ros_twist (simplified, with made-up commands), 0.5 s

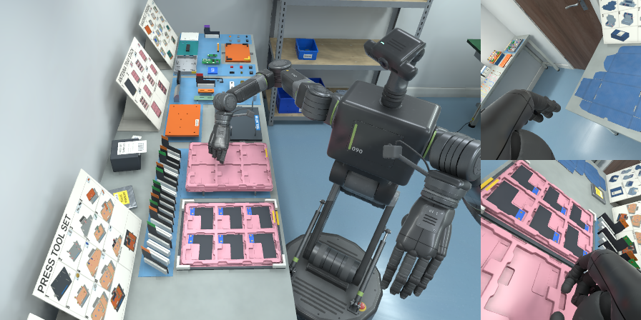R 193 -501 97, 1 -2 -100, 91 42 0, 14, tips 17 26 106, 17 66 108, 6 43 74, -10 40 66, -21 39 59. L 605 165 488, 0 0 -100, -100 0 0, 96, tips 15 12 123, 21 -106 124, 4 -106 125, -13 -107 122, -28 -104 102. Base. Camera 1109 106 1095, -64 -37 -67, -53 85 4

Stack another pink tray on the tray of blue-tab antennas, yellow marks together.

right_twist: {linear: {x: -0.070, y: 0.006, z: -0.045}, angular: {x: 0.07, y: -0.04, z: 0.29}}
right_gripper: {position: 0.013}
right_thumb: {thumb_x: 0.000, thumb_y: 0.000, thumb_z: 0.000}
right_index: {index_x: 0.001, index_y: 0.004, index_z: -0.001}
right_middle: {middle_x: 0.000, middle_y: 0.000, middle_z: 0.000}
right_ring: {ring_x: 0.000, ring_y: 0.000, ring_z: 0.002}
right_little: {little_x: 0.000, little_y: 0.000, little_z: 0.000}
left_twist: {linear: {x: -0.001, y: 0.000, z: 0.000}, angular: {x: 0.00, y: 0.00, z: 0.00}}
left_gripper: {position: 0.096}
left_thumb: {thumb_x: 0.000, thumb_y: 0.000, thumb_z: 0.000}
left_index: {index_x: 0.000, index_y: 0.000, index_z: 0.000}
left_middle: {middle_x: 0.000, middle_y: 0.000, middle_z: 0.000}
left_ring: {ring_x: 0.000, ring_y: 0.000, ring_z: 0.000}
left_little: {little_x: 0.000, little_y: 0.000, little_z: 0.000}
cmd_vel: {linear: {x: 0.000, y: 0.000}, angular: {z: 0.000}}
